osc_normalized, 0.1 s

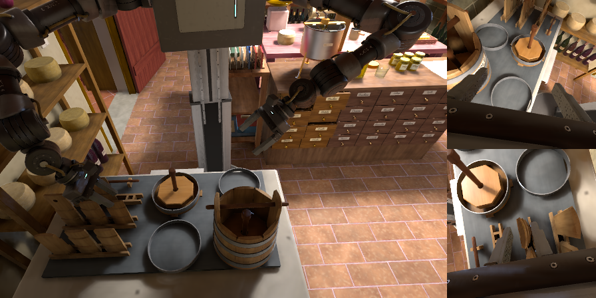R 509 -369 167, 6 49 -87, 99 -12 0, 32. L 416 75 255, 11 -76 -64, -99 -14 0, 110. Base. Camera 973 -92 774, -71 10 -70, 16 99 -1

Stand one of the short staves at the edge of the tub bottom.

[-0.002, -0.005, -0.049, 0.000, 0.000, 0.000, 0.43, 0.000, 0.000, 0.000, 0.000, 0.000, 0.000, -1.00, 0.000, 0.000, 0.000]
